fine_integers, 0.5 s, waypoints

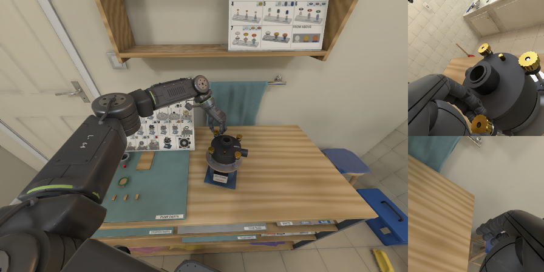R 419 -385 383, 0 0 -100, 100 0 0, 81, tips 13 -10 103, 18 89 104, 3 90 105, -11 90 102, -24 88 86. L 585 115 229, 0 0 -100, 23 97 0, 17, tips 11 -24 104, 20 -53 105, 5 -55 105, -9 -36 47, -18 -35 42. Base. Head 18 42. Camera 134 24 616, 71 23 -67, 31 -95 0
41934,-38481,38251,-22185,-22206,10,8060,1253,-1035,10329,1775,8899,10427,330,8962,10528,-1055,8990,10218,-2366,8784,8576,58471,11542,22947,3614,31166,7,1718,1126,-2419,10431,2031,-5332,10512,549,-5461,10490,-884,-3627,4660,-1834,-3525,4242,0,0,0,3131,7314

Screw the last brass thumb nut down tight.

41898,-38527,38240,-22195,-22228,4,8060,1252,-1034,10329,1776,8898,10428,330,8961,10528,-1056,8989,10218,-2366,8784,8577,58438,11490,22952,2457,31296,31,2514,1099,-2024,10416,2060,-5664,10506,548,-5798,10490,-784,-3481,4945,-1829,-3373,4496,-1,16,8,3128,7315
